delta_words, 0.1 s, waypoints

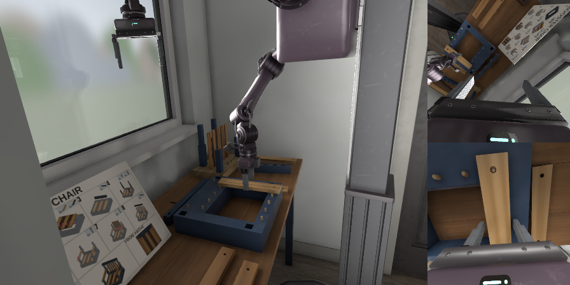R 110 460 932, 0 100 1, 42 -1 91, 63. L -219 -28 799, 0 100 0, -97 0 -23, 110. Base. Camera 546, -2 29 96, 100 7 0

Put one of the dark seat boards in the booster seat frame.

R right 2 up 19 away 4 cw 1 L right 0 B500500500
